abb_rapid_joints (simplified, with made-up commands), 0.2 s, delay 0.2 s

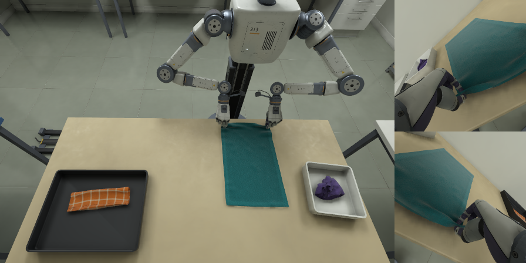R joints 16 47 -75 131 -15 -81 82, 335 -135 27, 7 0 -100, 100 -1 7, 0, tips 16 37 123, 17 54 124, 7 45 63, -10 43 56, -22 42 51. L joints 57 40 -119 130 -4 -87 112, 338 119 26, 7 0 -100, -100 1 -7, 0, tips 16 -39 123, 17 -56 124, 7 -45 63, -10 -42 56, -22 -42 51. Torso joints 778. Base. Camera 1004 -307 992, -54 1 -84, -1 100 2
T_ROB_R: MoveAbsJ [15.5,47.0,-75.1,130.9,-14.5,-80.8,82.4], v10, fine, tool0;
T_ROB_R: g_MoveTo 0.0;
T_ROB_R: Set_thumb [15.7,37.4,123.1];
T_ROB_R: Set_index [16.8,54.2,123.6];
T_ROB_R: Set_middle [6.8,44.5,63.1];
T_ROB_R: Set_ring [-9.8,43.3,55.7];
T_ROB_R: Set_little [-22.0,41.6,50.9];
T_ROB_L: MoveAbsJ [56.5,39.8,-119.4,129.8,-3.9,-87.3,112.2], v10, fine, tool0;
T_ROB_L: g_MoveTo 0.0;
T_ROB_L: Set_thumb [16.2,-38.8,122.8];
T_ROB_L: Set_index [17.0,-55.9,123.8];
T_ROB_L: Set_middle [6.8,-45.1,62.8];
T_ROB_L: Set_ring [-10.2,-42.4,56.0];
T_ROB_L: Set_little [-22.0,-41.9,50.7];
Set_torso [777.5];
Set_base [0.0,0.0,0.0];

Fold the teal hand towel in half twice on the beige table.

T_ROB_R: MoveAbsJ [16.8,47.2,-74.0,132.8,-12.3,-82.5,81.0], v40, fine, tool0;
T_ROB_R: Set_thumb [16.8,50.0,119.0];
T_ROB_R: Set_index [18.7,42.9,118.9];
T_ROB_R: Set_middle [6.8,44.6,63.1];
T_ROB_R: Set_ring [-9.9,42.8,55.7];
T_ROB_R: Set_little [-21.3,40.8,51.5];
T_ROB_L: MoveAbsJ [58.6,40.2,-118.9,131.5,-1.8,-87.9,111.5], v50, fine, tool0;
T_ROB_L: Set_thumb [16.4,-51.5,118.1];
T_ROB_L: Set_index [18.6,-43.8,119.4];
T_ROB_L: Set_middle [6.8,-45.2,62.8];
T_ROB_L: Set_ring [-10.2,-43.1,55.8];
T_ROB_L: Set_little [-21.5,-41.7,50.8];
